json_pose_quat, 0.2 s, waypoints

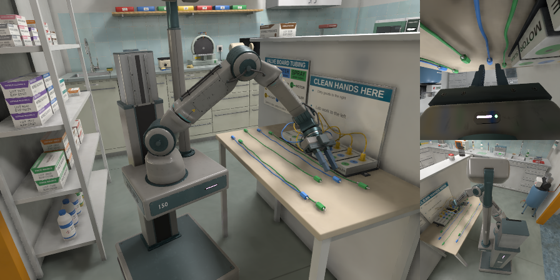R 426 480 745, 74 -19 -64, 24 97 0, 24. Base. Camera 884 -295 1193, -79 48 -37, 53 84 -5
{"arm": {"position": [0.426, 0.480, 0.745], "rotation": [0.420, 0.112, 0.899, -0.051], "gripper": 0.024}, "base": [0.000, 0.000, 0.000]}

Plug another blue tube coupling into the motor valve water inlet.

{"arm": {"position": [0.442, 0.475, 0.734], "rotation": [0.420, 0.113, 0.899, -0.050]}}
